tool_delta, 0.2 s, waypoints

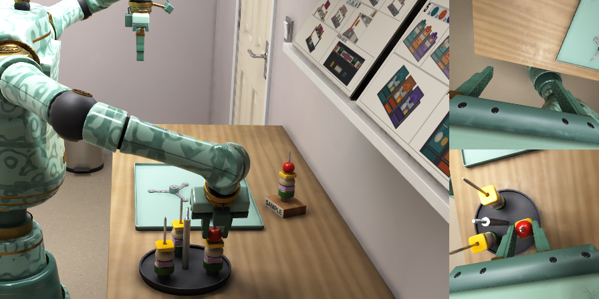R 16 661 1339, -6 89 46, 99 -1 15, 30. L -228 468 2125, 0 100 0, 12 0 -99, 110. Base. Camera 771, 2 34 94, 100 -5 0

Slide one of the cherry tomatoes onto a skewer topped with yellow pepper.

R498500502500500500515 L501500500 B500500500
